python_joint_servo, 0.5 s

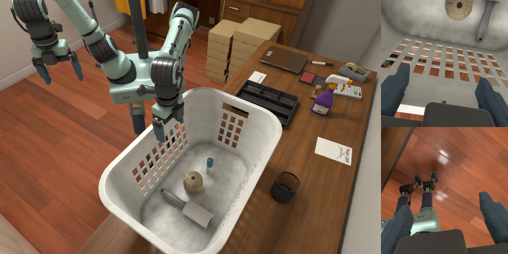R joints -4 -6 1 99 -20 85 6, 298 -266 383, 0 0 -100, 0 -100 0, 94. L joints -22 43 -2 58 -19 82 68, 501 58 278, 0 0 -100, 71 -71 0, 94. Torso joints 334. Camera 1023 20 865, -65 13 -75, 20 98 0
right.servo_j([-0.072, -0.109, 0.020, 1.723, -0.354, 1.481, 0.102])
right.gripper.move(0.094)
left.servo_j([-0.379, 0.746, -0.031, 1.014, -0.338, 1.437, 1.179])
left.gripper.move(0.094)
torso.move(0.334)

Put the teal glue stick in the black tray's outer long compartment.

left.servo_j([-0.380, 0.733, -0.034, 1.107, -0.341, 1.361, 1.204])
